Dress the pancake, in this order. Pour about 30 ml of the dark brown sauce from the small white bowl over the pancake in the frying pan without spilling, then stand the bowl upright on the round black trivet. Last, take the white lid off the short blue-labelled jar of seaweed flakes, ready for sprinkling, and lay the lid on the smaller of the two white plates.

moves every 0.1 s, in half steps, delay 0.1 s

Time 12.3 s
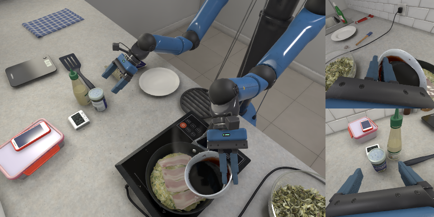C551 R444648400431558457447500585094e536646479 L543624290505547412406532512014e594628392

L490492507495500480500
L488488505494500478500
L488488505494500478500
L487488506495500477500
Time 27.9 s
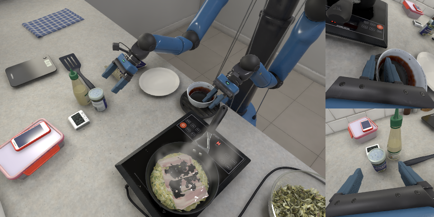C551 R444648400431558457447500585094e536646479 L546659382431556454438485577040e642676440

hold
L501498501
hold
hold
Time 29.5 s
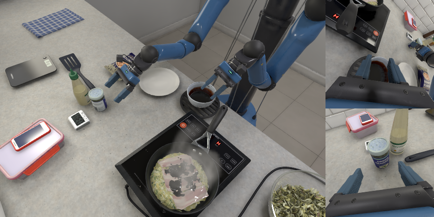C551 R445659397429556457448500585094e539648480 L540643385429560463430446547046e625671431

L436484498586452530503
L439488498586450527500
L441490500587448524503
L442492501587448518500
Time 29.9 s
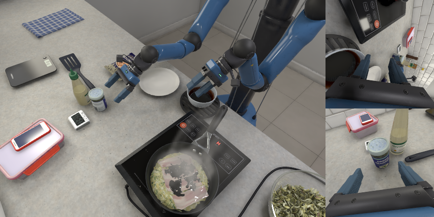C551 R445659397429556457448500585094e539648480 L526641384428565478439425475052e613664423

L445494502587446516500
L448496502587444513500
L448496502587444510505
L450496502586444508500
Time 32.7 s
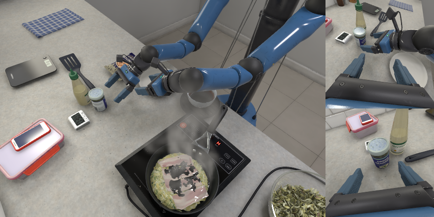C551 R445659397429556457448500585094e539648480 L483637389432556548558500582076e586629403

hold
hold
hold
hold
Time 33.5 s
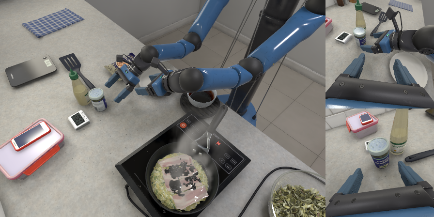C551 R445659397429556457448500585094e539648480 L483637389432556548558500582076e586629403

hold
hold
hold
hold
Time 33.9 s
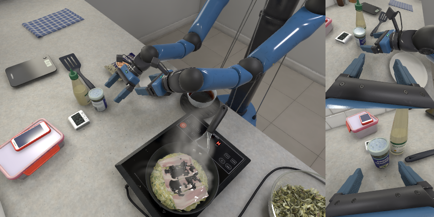C551 R445659397429556457448500585094e539648480 L483637389432556548558500582076e586629403

hold
hold
hold
hold
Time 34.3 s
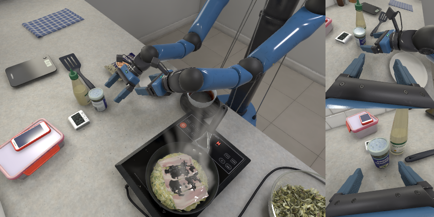C551 R445659397429556457448500585094e539648480 L483637389432556548558500582076e586629403

hold
hold
hold
hold
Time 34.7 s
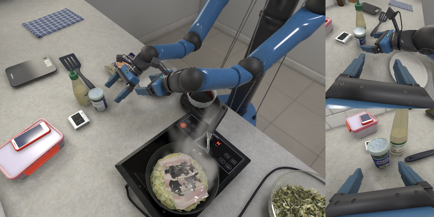C551 R445659397429556457448500585094e539648480 L483637389432556548558500582076e586629403

hold
hold
hold
hold
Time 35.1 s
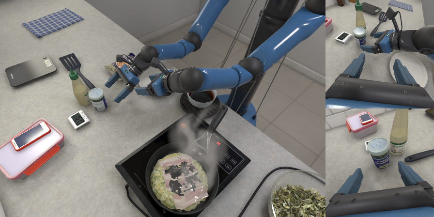C551 R445659397429556457448500585094e539648480 L483637389432556548558500582076e586629403

hold
hold
hold
hold
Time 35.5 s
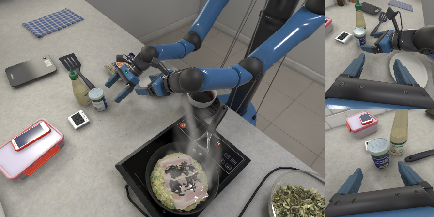C551 R445659397429556457448500585094e539648480 L483637389432556548558500582076e586629403

hold
hold
hold
hold
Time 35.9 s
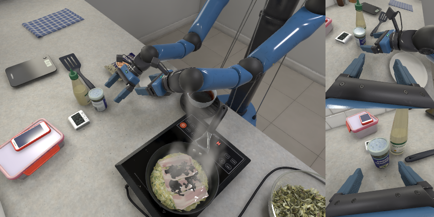C551 R445659397429556457448500585094e539648480 L483637389432556548558500582076e586629403

hold
hold
hold
hold
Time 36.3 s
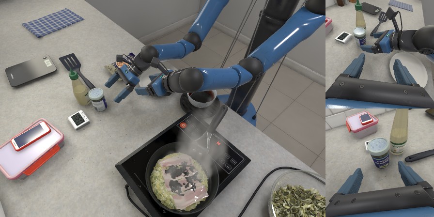C551 R445659397429556457448500585094e539648480 L483637389432556548558500582076e586629403

hold
hold
hold
hold
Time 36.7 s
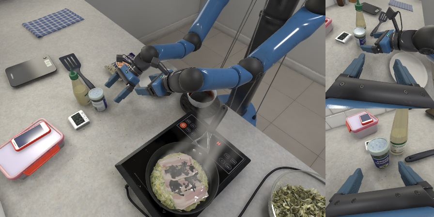C551 R445659397429556457448500585094e539648480 L483637389432556548558500582076e586629403

hold
hold
hold
hold
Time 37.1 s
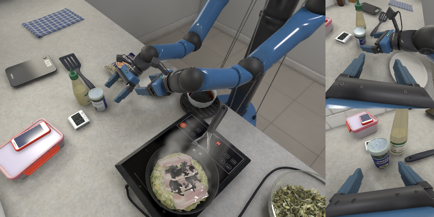C551 R445659397429556457448500585094e539648480 L483637389432556548558500582076e586629403

hold
hold
hold
hold
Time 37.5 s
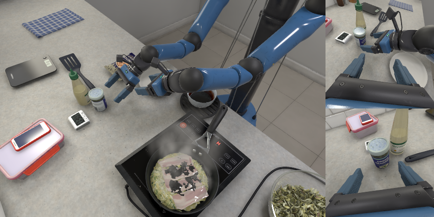C551 R445659397429556457448500585094e539648480 L483637389432556548558500582076e586629403

hold
hold
hold
hold
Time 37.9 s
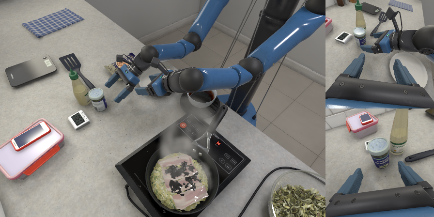C551 R445659397429556457448500585094e539648480 L483637389432556548558500582076e586629403

hold
hold
hold
hold
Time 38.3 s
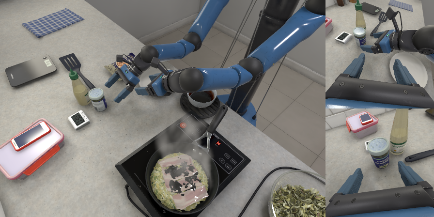C551 R445659397429556457448500585094e539648480 L483637389432556548558500582076e586629403

hold
hold
hold
hold
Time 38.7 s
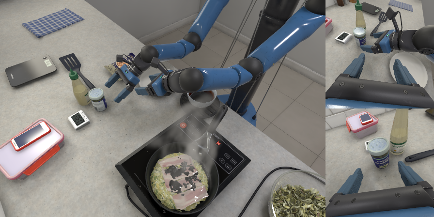C551 R445659397429556457448500585094e539648480 L483637389432556548558500582076e586629403

hold
hold
hold
hold
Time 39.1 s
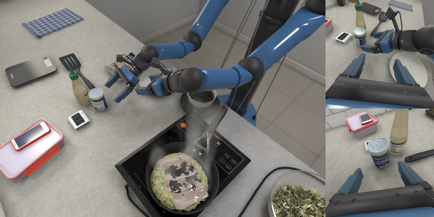C551 R445659397429556457448500585094e539648480 L483637389432556548558500582076e586629403

hold
hold
hold
hold
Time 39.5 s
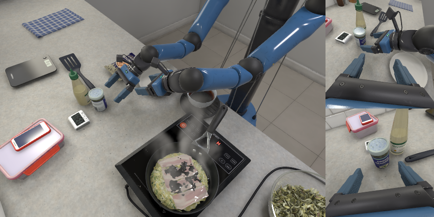C551 R445659397429556457448500585094e539648480 L483637389432556548558500582076e586629403

hold
hold
hold
hold
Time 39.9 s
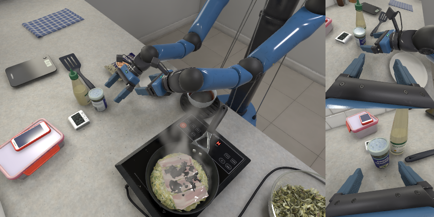C551 R445659397429556457448500585094e539648480 L483637389432556548558500582076e586629403

hold
hold
hold
hold
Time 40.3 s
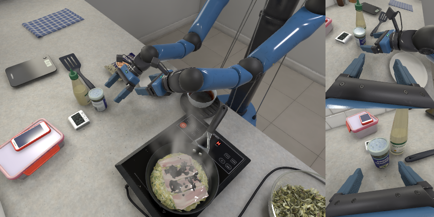C551 R445659397429556457448500585094e539648480 L483637389432556548558500582076e586629403

R493500498
R485504495500500500495
R474508492
R467514487500500500491
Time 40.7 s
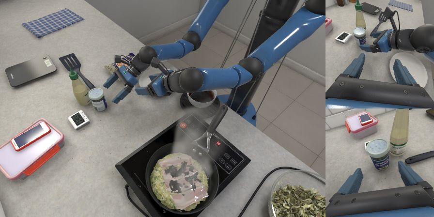C551 R442661396429556457448500585094e536646479 L483637389432556548558500582076e586629403

R461518481
R460524480500500500495
R465524483
R472520484
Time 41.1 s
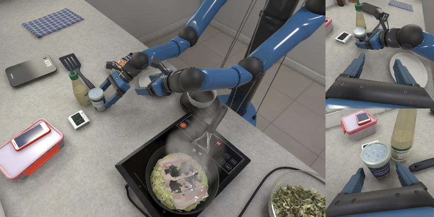C551 R433666392429556457448500585082e530637475 L483637389432556548558500582076e586629403

R482514489
R489508494
hold
hold
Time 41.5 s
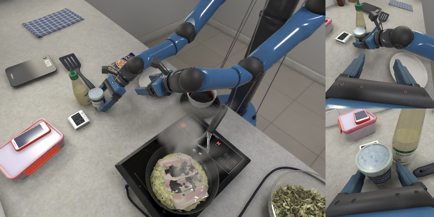C551 R430668390429556457448500585082e528632473 L483637389432556548558500582076e586629403

hold
R500500500500500500460
R500500500500500500460
R501498499500500500460
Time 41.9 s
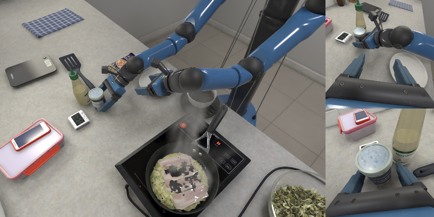C551 R430668390429556457448500585082e528632473 L483637389432556548558500582076e586629403

hold
R501498501500500500460
R501498501500500500460
R500498500500500500490
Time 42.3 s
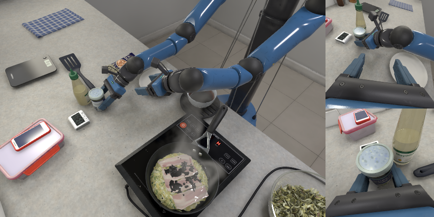C551 R430668390429556457448500585056e528632473 L483637389432556548558500582076e586629403

R500498500500500500490
R500500500500500500490
hold
R501498501
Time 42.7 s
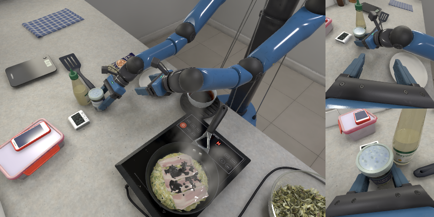C551 R430668390429556457448500585056e528631472 L483637389432556548558500582076e586629403

hold
hold
hold
hold
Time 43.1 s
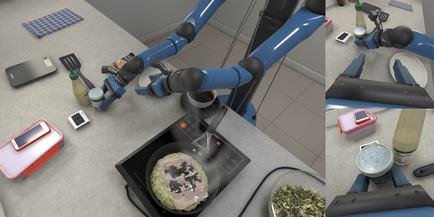C551 R430668390429556457448500585056e528632473 L483637389432556548558500582076e586629403

hold
hold
hold
hold
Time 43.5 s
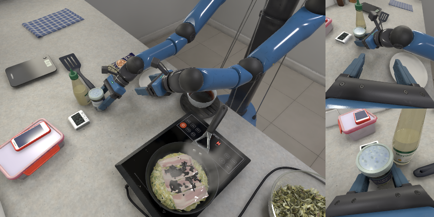C551 R430668390429556457448500585056e528632473 L483637389432556548558500582076e586629403

hold
R500490500
R503482500
R517476504
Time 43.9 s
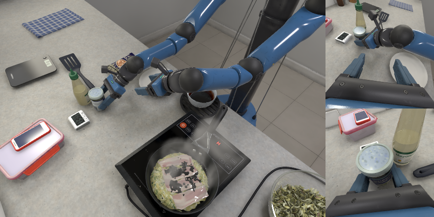C551 R430666390429556457448500585056e528632473 L483637389432556548558500582076e586629403

R535474506499496501500
R562478509499494501500
R584486510500492500500
R598494513501490501500
